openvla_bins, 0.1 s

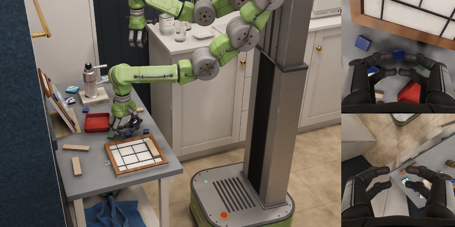R -145 -310 2101, 1 84 54, -20 53 -82, 30, tips 18 -23 130, 18 23 131, -18 23 131, -18 -23 131. L -176 72 1810, 2 84 54, -83 31 -45, 18, tips 18 17 130, 18 -17 131, -18 -9 127, -18 8 128. Base. Camera 1049, -1 -84 -54

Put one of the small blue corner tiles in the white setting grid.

128 128 128 128 128 128 60 128 128 128 128 128 128 128 128 128 128 128 128 132 121 121 128 130 131 6 128 127 128 128 130 127 128 129 128 128 127 128 128 128 128
